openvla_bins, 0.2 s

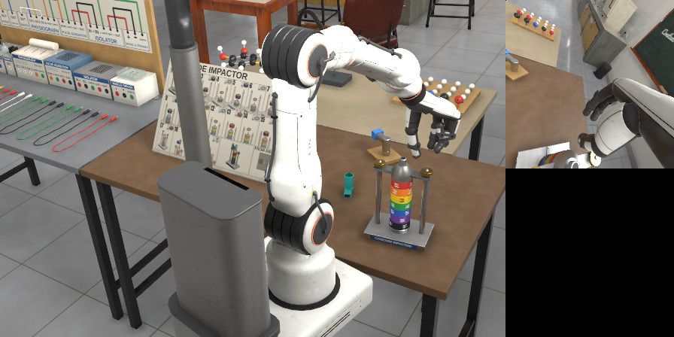R 456 -55 1632, 6 85 52, 88 -30 38, 39, tips 20 36 177, 34 97 178, 9 97 178, -14 58 88, -31 56 79. Base. Camera 1083, -7 -85 -52

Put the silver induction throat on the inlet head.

126 118 164 128 131 130 82 128 128 128 128 128 128 128 128 128 128 129 128 128 128 130 128 128 128
